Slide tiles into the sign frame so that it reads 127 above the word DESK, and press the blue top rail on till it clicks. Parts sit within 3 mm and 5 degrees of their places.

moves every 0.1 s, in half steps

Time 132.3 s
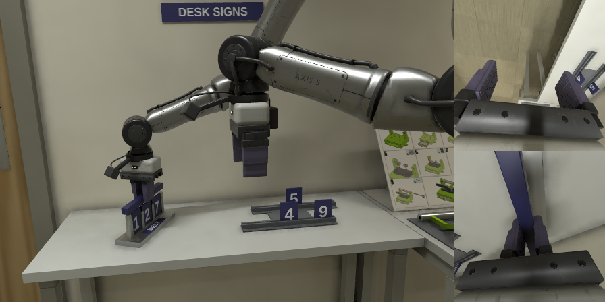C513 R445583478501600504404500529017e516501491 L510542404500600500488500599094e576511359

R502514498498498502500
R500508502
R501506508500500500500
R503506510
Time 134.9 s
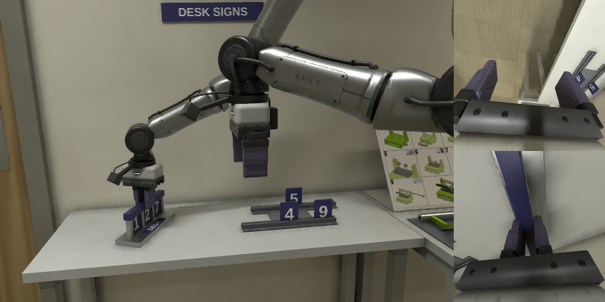C513 R445587479500600500404500529017e515500490 L510543404500600500488500599094e576511359

R502498496
hold
R500496496
hold
hold
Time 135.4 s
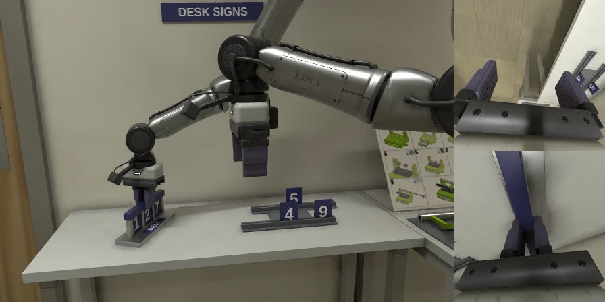C513 R445587479499600500404499529017e515500491 L510542404500600500488500599094e576511359

R500500496
R500502496500500500527
hold
hold
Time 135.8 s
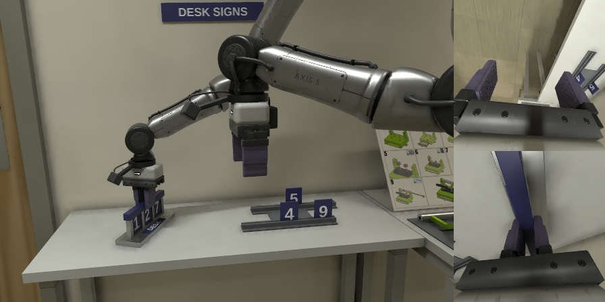C513 R445587479500600500404500529020e515500490 L510542404500600500488500599094e576511359

hold
R500502502500500500500
hold
R500496502500500500516
